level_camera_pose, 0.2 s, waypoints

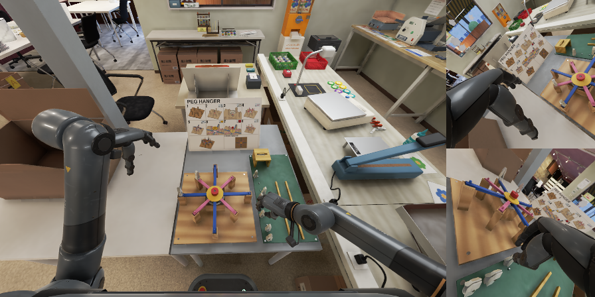R 165 674 258, -11 98 13, -67 -17 73, 15, tips 17 31 123, 25 62 125, 6 62 125, -13 40 67. L -254 413 331, -1 100 -1, -33 -1 -94, 96, tips 17 13 122, 29 -106 123, 6 -107 125, -18 -107 121. Base. Head 0 49. Camera 755, 0 75 66, 100 0 0
R541668314489598513433483573015t500500500i500500500m500500500r500500500 L436603333499600499467499406096t500500500i500500500m500500500r500500500 B500500500 E500500

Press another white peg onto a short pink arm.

R541668315489598513433483573015i500500499r500500499
